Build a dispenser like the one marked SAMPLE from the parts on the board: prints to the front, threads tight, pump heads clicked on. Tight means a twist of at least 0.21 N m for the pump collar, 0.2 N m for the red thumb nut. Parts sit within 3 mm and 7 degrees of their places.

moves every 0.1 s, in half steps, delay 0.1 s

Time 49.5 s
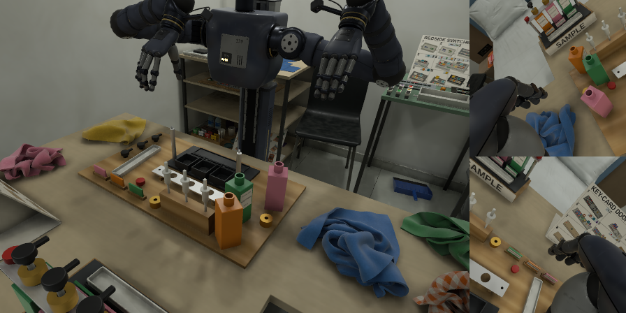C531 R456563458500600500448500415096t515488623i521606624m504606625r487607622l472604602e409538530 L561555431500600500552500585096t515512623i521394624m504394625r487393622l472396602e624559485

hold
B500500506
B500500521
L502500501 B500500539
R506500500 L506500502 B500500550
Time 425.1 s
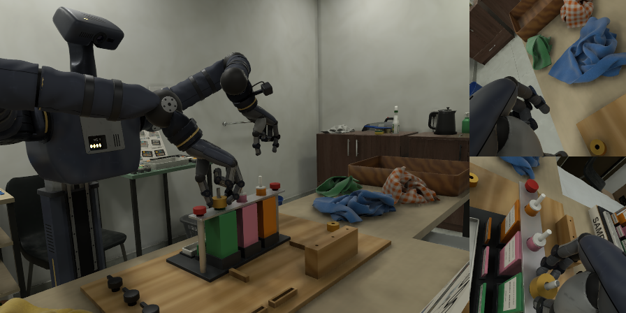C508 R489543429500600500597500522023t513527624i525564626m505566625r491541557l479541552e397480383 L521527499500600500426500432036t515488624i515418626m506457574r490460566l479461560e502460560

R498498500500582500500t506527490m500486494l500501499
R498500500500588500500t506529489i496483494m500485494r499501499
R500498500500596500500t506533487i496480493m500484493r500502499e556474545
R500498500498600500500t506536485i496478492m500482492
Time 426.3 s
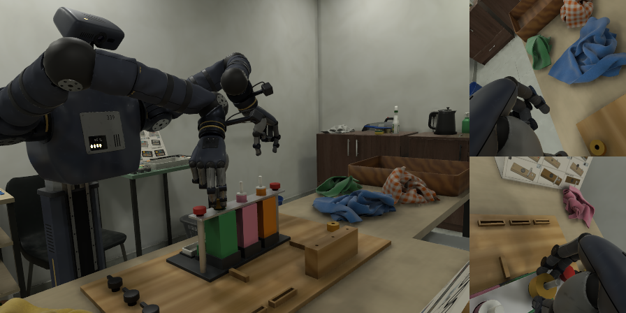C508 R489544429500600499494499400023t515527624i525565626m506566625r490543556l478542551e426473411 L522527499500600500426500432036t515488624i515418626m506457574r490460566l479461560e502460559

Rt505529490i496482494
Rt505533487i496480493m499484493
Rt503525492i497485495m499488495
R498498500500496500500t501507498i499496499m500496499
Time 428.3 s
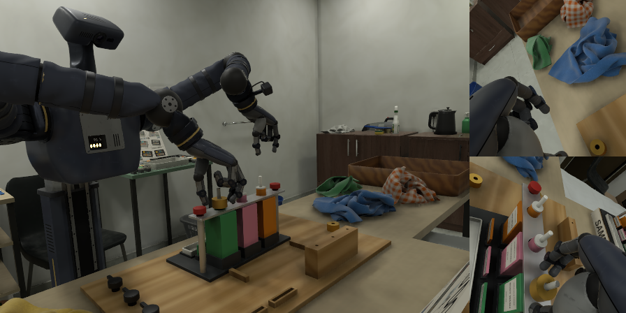C508 R489543429500600499593501538042t515518624i524576626m506575625r490540565l479539559e397477384 L521527499500600500426500432036t515488624i515418626m506457574r490460566l479461560e502460560

R500502498500422500500e518610496
R500502498500412500500
R500502500500402500500
R502500502500398500500
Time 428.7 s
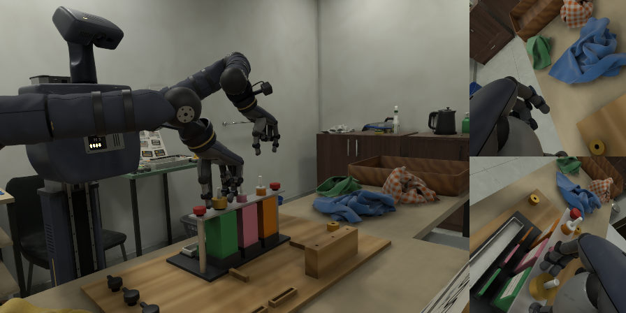C508 R488544428500600499562501579042t515518624i524576626m506575625r490540566l479539559e401497384 L521527499500600500426500432036t515488624i515418626m506457574r490460566l479461560e502460560

R502500504500402500500
R500500502500418500500
R500500500498442500500e548482541
R500500500498470500500
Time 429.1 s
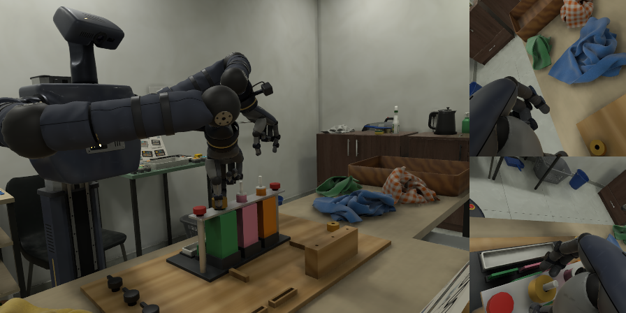C508 R489544429500600501493499600042t515518624i524576626m506575625r490540566l479539559e416501394 L522527499500600500426500432036t515488624i515418626m506457574r490460566l479461560e502460560

hold
hold
hold
R500500500498502500500t500505500i500493500m500495500
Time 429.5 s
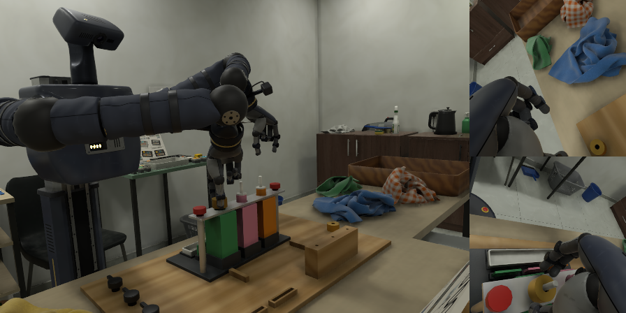C508 R489544429500600500485500599042t515518624i524576626m506575625r490540566l479539559e419499397 L521527499500600500426500432036t515488624i515418626m506457574r490460566l479461560e502460560

R500498500498504500500
R500498498498506500500t500505500i500493500m500495500
R500500498500506500500t500504500i500493500m500495500
R498500500500504500500t500504500i500493500m500495500
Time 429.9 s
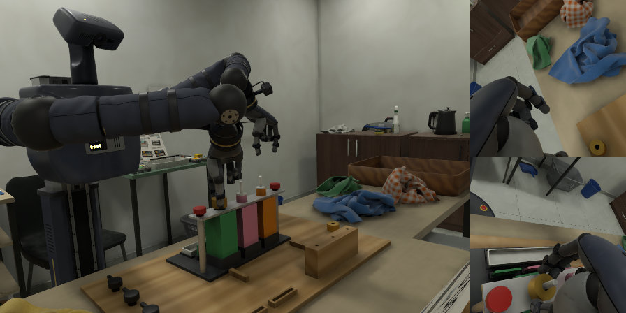C508 R489543429500600499488501599031t515523625i524568626m506569625r490540566l479539559e418499396 L521527499500600500426500432036t515488624i515418626m506457574r490460566l479461560e502460560

R498500500500504500500t500499500i499498500m500495500
R500500500500504500500i499499499m500494500
R500500500500508500500t501511498i499493498m500497499r500500499
R500500500500522500500t502527493i498486496m500491496r500500497l500501498
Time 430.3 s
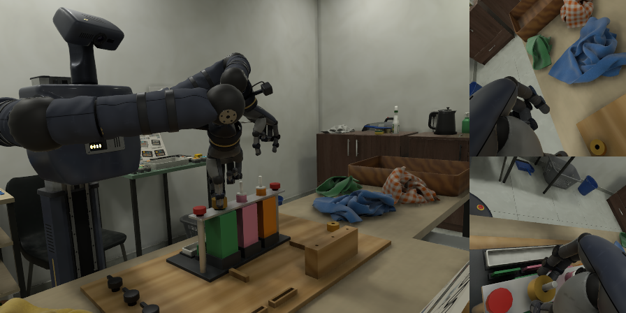C508 R489543429500600499491501600028t515521625i524565626m506564626r490540566l479539559e418499396 L521527499500600500426500432036t515488624i515418626m506457574r490460566l479461560e502460560

R500500498500540500500t503532489i498484495m499489494l501500497
R498500498500562500500t503530490m499488494r500500497l501500497
R498500500500578498500t505531489i497482494m499485493r500500497l501500497e439488453
R498500500500584498500t505533488i497481494m499483493r500500497
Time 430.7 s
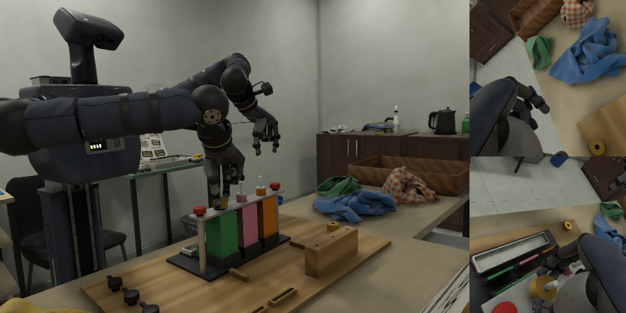C508 R489544429499600499526501597024t513525624i524564626m506566625r490540563l479539556e411499390 L521527499500600500426500432036t515488624i515418626m506457574r490460566l479461560e502460560

R498498498500586498500t506537485i497480493m499482492r500500497l500500498
R500500500502584498500t507540483i496479492m499481491r500500497l500500498
R500500500502582498500t508539483l500501498e462450484
R498498500500572498500r500501498l500501498
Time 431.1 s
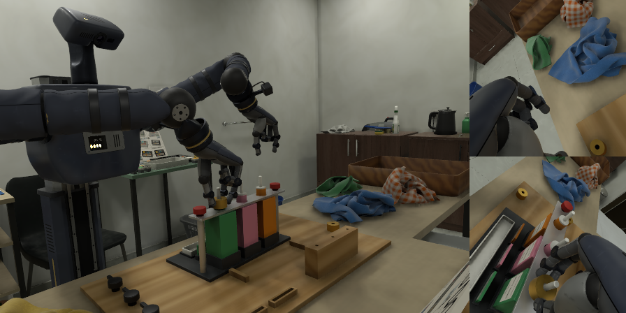C508 R489544429500600500577500564023t512526624i525563626m505565625r491540559l479539553e399494383 L521527499500600500426500432036t515488624i515418626m506457574r490460566l479461560e502460560

R498498500500562500500i496478491
R500500500500554500500
R500500498500548500500t509538483r499501499l500501499
R498498498500546500500
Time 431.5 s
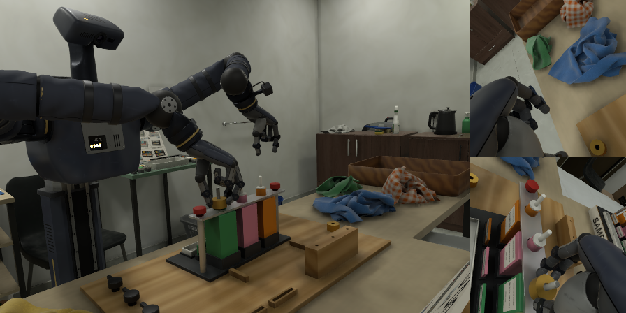C508 R489544429500600500597500525023t513526624i525563626m505565625r491541557l479540552e396485382 L521527499500600500426500432036t515488624i515418626m506457574r490460566l479461560e502460560

R498498500500544500500
R498500500500544500500r500502499l500501500
R498498500500544500500
R498498500500544502500e524484516
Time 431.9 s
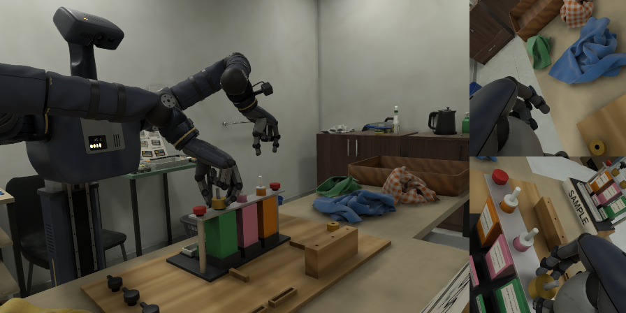C508 R489544429501600500600499493023t513527624i526564626m505565625r490542556l478542551e398482384 L521527499500600500426500432036t515488624i515418626m506457574r490460566l479461560e502460560

R500498500498544502500
R498498500498546500500
R498498500500546500500
R498498500500546500500t512537484i494477491m500480491
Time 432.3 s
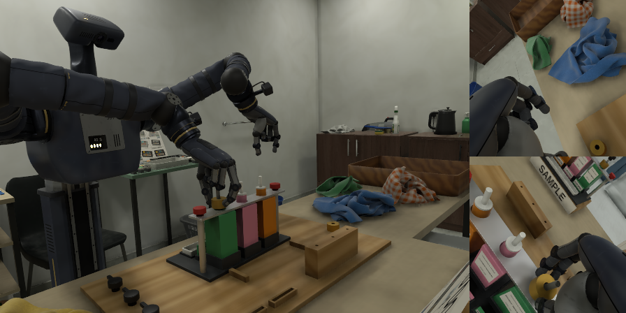C508 R489543429501600499592499461022t510527624i526563626m505566625r490543556l478542551e403480387 L522527499500600500426500432036t515488624i515418626m506457574r490460566l479461560e502460560

R498498498500546502500e532488524
R496498498500546502500t515537484m501479490
R494498496500544502500
R494500496500530500500
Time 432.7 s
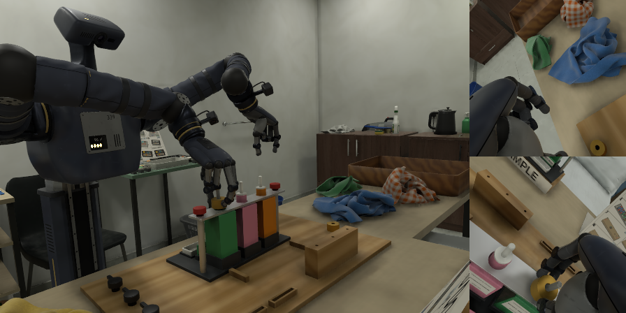C508 R489543429500600499575499434022t508527623i524562626m507567626r490543556l478542551e410479392 L522527499500600500426500432036t515488624i515418626m506457574r490460566l479461560e502460560

Rt518538483
hold
Rt521538483m497477489
hold
Lt500502501i500497501m500500504
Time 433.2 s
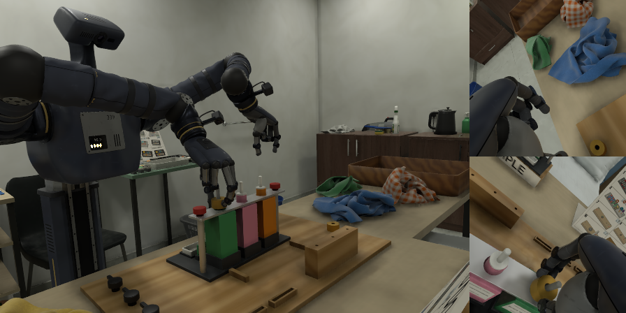C508 R489543429501600499570499429022t507527623i524562626m509567626r490543556l478542551e412479393 L522527499500600500426500432036t515488624i515418626m506457574r490460566l479461560e502460560

Rt522539482i496477490 Lt500509502i503489501m499496521
Lt500517501i505482500m498481540
Lt500520498i506482498m499451543
Rt520539482i492477490m495476488 Lt500514497i506488497m500443527
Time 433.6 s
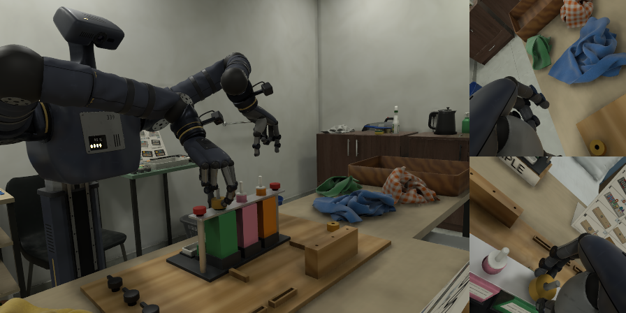C508 R489543428501600499570499428022t510527624i528561626m510567626r490543556l478542551e412479393 L521527499500600500426500432054t515498626i518406627m505452598r490460566l479461560e502460559

Lm502465509
Lm502482500
Lm501493500
Ri491476489m493475487
